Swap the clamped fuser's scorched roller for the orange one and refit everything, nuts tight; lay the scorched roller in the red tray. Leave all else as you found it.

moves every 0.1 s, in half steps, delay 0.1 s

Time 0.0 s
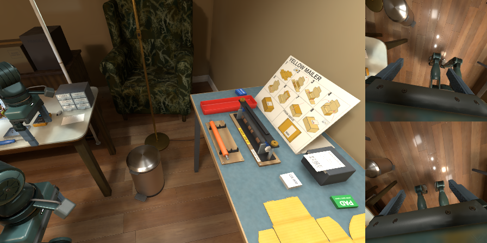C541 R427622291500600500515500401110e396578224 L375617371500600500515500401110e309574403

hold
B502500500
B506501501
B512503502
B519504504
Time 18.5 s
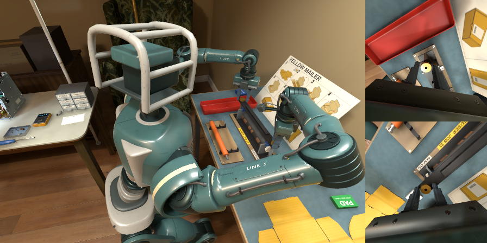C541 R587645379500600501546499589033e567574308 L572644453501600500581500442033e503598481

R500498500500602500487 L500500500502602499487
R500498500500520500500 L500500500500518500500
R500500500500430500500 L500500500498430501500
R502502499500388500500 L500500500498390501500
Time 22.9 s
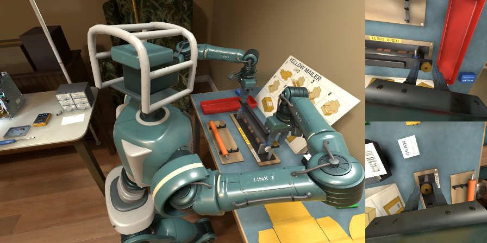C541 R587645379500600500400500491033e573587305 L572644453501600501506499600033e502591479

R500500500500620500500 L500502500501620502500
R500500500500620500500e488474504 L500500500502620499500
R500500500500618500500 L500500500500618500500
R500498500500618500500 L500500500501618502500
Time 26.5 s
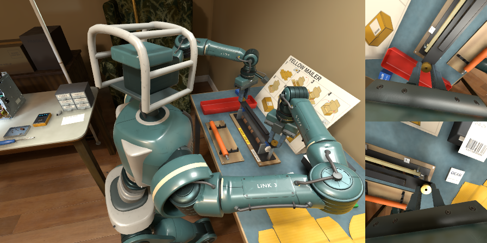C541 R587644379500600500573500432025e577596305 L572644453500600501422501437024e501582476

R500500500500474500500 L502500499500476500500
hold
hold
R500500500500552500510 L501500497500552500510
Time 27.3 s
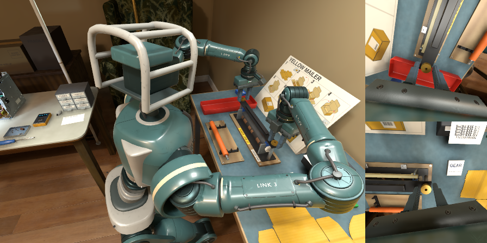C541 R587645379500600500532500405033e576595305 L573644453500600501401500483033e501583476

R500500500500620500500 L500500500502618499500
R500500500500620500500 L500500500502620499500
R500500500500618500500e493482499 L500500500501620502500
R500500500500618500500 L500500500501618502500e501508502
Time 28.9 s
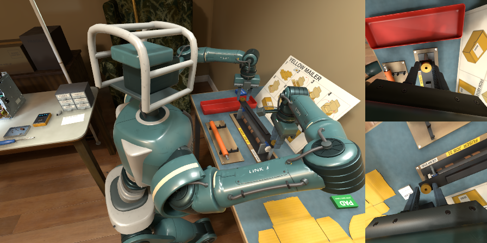C541 R587645379500600501514499599033e569578306 L572644453500600501596500471033e503596481

R498500501500620500500 L500500500502618499500e503506501
R500500500498620501500 L500500500503620501500
R500500500498602501487 L500500500501604502487
R501500502500518500500 L500502500500520500500
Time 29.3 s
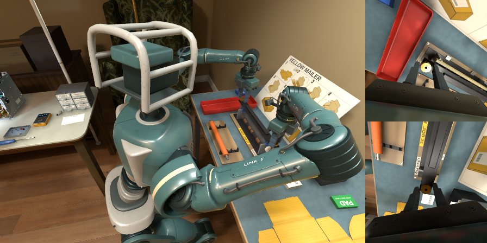C541 R587645379500600500585500552033e565571309 L572644453500600501539501408033e503598481

R500500500500430500500 L500500500500430500500e497492499
R502500499502390499500 L500500500500388500500
R502500499502380499500 L500500500497380499500
R502500499500378500500e514526493 L500500500497380499495e496486497
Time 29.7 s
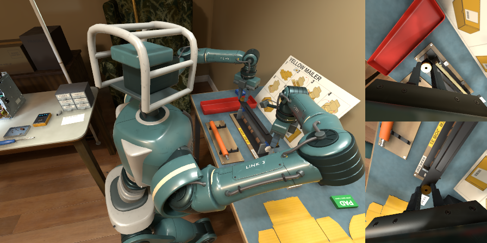C541 R586645379500600500551500586025e567573308 L572644453500600501577500437025e503597481

R503500501500380500500 L500500500500380500500
R503500501502382499500 L500500500500380500500
R503500501502382499500 L500500500499380498500
R503500501502380499500e511520494 L500500500499382498500
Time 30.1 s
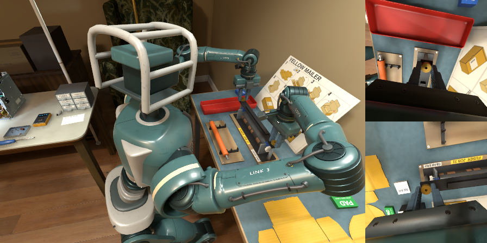C541 R586644379499600500464500593025e570579306 L572644453500600501598499522025e502595481

R503500501502380499500 L500500500498382501500
R503500501502380499500 L500500500498380501500e495482496
R503500501502382499500 L500500500500380500500
R501500502502382499500 L500500500500380500500
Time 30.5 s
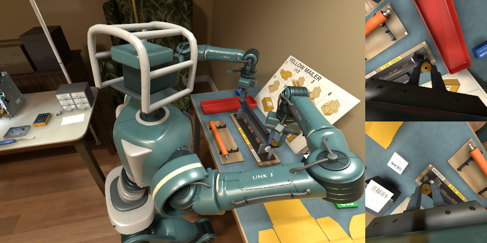C541 R586644379500600500404500530025e572584305 L572644453500600501544499590025e502592480

R501500502500380500500e507518496 L500500500499380498500
R501500502500380500500 L500500500499382498500
R501500502500380500500 L500500500497382499500
R501500502500380500500e506516499 L500500500498380501500e498482492
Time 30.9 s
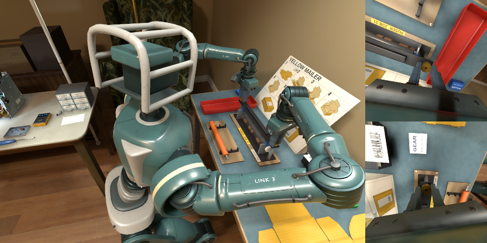C541 R587644379500600500424500435025e575590305 L572644453501600501447500585025e501589479

R501500502501380502500 L502500499498380501500
R500500500501382502500 L502500499500382500500
R498500501500382500500e504514500 L502500499499382498500
R498500501500380500500 L502500499499380498500
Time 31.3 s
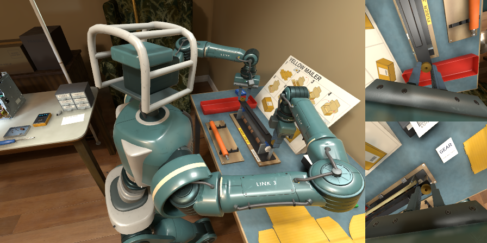C541 R587644379500600500493500400025e576593305 L572644453500600501403500522025e501586478

R500500500500380500500 L502500499499380498500
R500500500501380502500e504512498 L501500497499380498500e498478488
R499500498501390502500 L501500497499390498500
R499500498500432500500 L502500499500432500500
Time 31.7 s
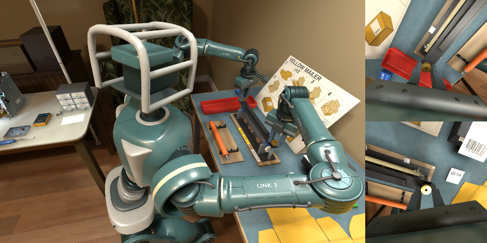C541 R587644379500600500573500432025e577596305 L572644453501600501422501437025e501582476

R499500498500476500500 L502500499498476501500
hold
L502500499499500498500
hold
hold
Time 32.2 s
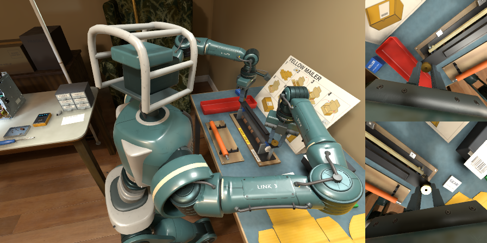C541 R587644379500600501586500448025e577597305 L572644453500600501437501423024e501581475

R499500498500546500510 L501500497500548500510
R499500498498592501508 L502500499502594499508
R502500499498610501500e496484500 L500500500502612499500
R500500500500610500500 L498500501500612500500
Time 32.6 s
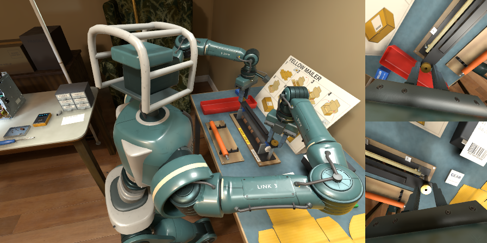C541 R587644379500600500564500423033e577596305 L573644453500600501414501448033e501583476

R500500500500610500500 L500500500500610500500
R500500500500610500500 L500500500502610499500e503512505
R500500500500610500500 L500500500503610501500
R500500500500610500500e493480499 L500498500501612502500
